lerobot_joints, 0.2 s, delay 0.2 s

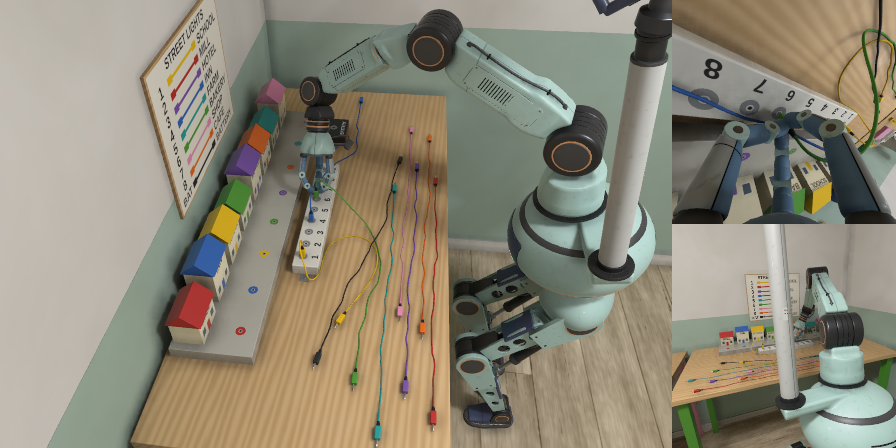R joints 17 47 74 34 65 -126, 554 -53 820, -2 50 -87, 0 87 50, 0, tips 0 -2 141, 11 2 145, -11 3 144. Torso joints 211. Base. Camera 329 1078 1790, 11 -71 -69, -99 -13 -2
{"j1.pos": 16.8, "j2.pos": 46.5, "j3.pos": 73.7, "j4.pos": 34.5, "j5.pos": 65.4, "j6.pos": -126.3, "grip.pos": 0, "thumb_x.pos": 0.0, "thumb_y.pos": -2.5, "thumb_z.pos": 140.8, "index_x.pos": 10.7, "index_y.pos": 2.2, "index_z.pos": 144.7, "middle_x.pos": -10.7, "middle_y.pos": 2.8, "middle_z.pos": 144.4, "t1.pos": 210.7, "forward.pos": 0.0, "left.pos": 0.0, "turn_left.pos": 0.0}

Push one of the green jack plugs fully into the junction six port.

{"j1.pos": 9.1, "j2.pos": 40.1, "j3.pos": 80.6, "j4.pos": 14.4, "j5.pos": 52.1, "j6.pos": -108.1, "grip.pos": 18, "thumb_x.pos": 0.0, "thumb_y.pos": -20.1, "thumb_z.pos": 147.4, "index_x.pos": 18.0, "index_y.pos": 11.0, "index_z.pos": 146.7, "middle_x.pos": -18.1, "middle_y.pos": 10.9, "middle_z.pos": 146.4, "t1.pos": 210.7, "forward.pos": 0.0, "left.pos": 0.0, "turn_left.pos": 0.0}
